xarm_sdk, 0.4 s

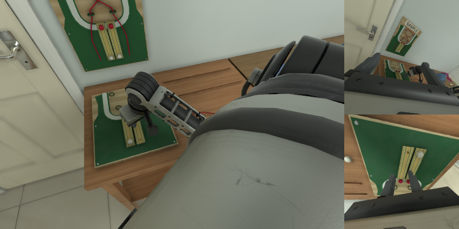R 386 -255 873, 31 -6 -95, 19 98 0, 34. L 398 93 1147, 55 -83 -7, -78 -54 32, 110. Base. Head -52 52. Camera 87 -59 1342, 38 -48 -79, -78 -62 0
right.set_servo_cartesian([386.4, -255.5, 873.4, -180.0, 18.7, 168.8])
right.set_gripper_position(266)
left.set_servo_cartesian([398.5, 93.3, 1146.9, 102.1, -70.6, 22.0])
left.set_gripper_position(850)
base.move(0.0, 0.0, 0.0)
head.move(-51.7, 52.0)

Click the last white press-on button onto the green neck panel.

right.set_servo_cartesian([364.5, -342.8, 869.8, -180.0, 17.4, 164.7])
base.move(-0.1, 0.0, 0.0)
head.move(-51.6, 51.9)
